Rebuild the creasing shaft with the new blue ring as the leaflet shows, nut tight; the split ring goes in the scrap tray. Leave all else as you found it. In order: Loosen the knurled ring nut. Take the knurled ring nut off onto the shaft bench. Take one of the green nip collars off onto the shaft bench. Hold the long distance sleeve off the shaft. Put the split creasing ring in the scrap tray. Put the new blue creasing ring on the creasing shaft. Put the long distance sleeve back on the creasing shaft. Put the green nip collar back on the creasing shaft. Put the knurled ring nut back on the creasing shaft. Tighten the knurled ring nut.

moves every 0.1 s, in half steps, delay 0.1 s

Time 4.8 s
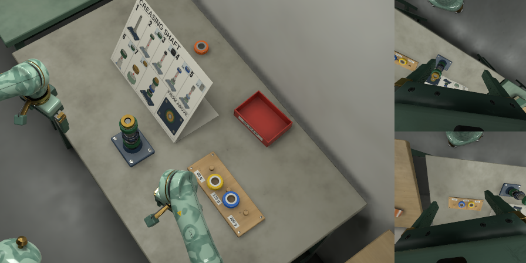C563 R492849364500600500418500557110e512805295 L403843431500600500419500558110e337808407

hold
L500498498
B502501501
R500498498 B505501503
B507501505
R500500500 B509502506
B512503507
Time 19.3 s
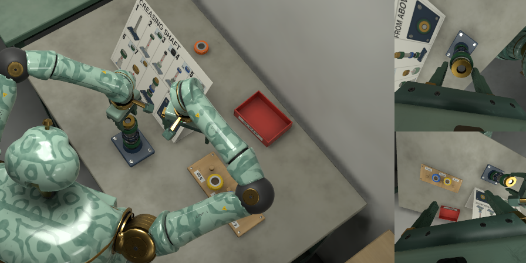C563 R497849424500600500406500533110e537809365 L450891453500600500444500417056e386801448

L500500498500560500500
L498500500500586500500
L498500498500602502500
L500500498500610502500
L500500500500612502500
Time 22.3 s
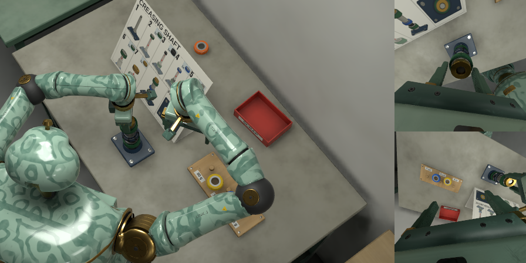C563 R497849424500600500406500533110e537809365 L450891452500600500489500401056e382857462

L500498498500610500500
L500500498500596502500
L500500498500576502500
L500500500500544502500
L500500500500516500500
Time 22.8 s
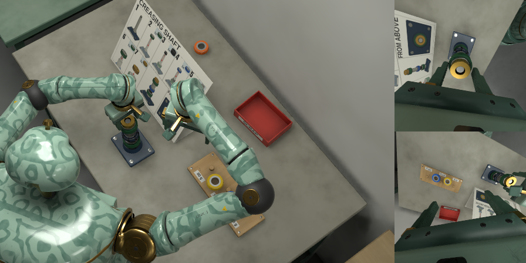C563 R497849424500600500406500533110e537809365 L451891452500600500419500442056e383862460

hold
hold
L498498498500500500460
L498498498500500500460
L500500500500500500460
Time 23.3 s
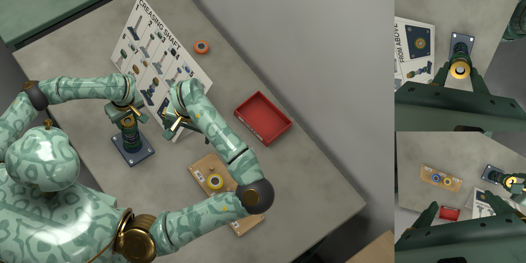C563 R497849424500600500406500533110e537809365 L451891452500600500417500444044e383863460

L500500498500498500490
L500500498500494500490
L500500498500470500490
L500500498500442500500
L500500498500414498500
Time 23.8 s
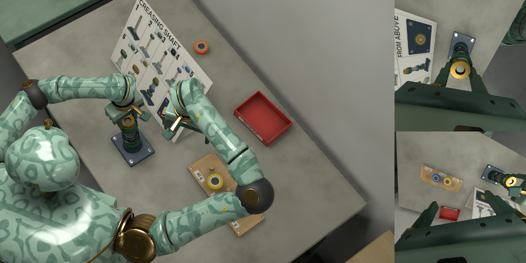C563 R496849424500600500406500533110e537809365 L451891452500600500426500432043e383862460

L500500498500398498500e489470509
L500500500500390498500
L500500500500390498500
L500500500502388498500
L498500502502388500500
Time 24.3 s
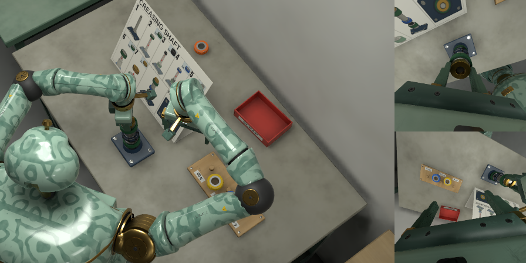C563 R496849424500600500406500533110e537809365 L451891452500600499511499401043e380853463

L498500502500388500500e494462505
L498500502500388500500
L498500502502388500500
L498500502502388498500
L498500502502390498500
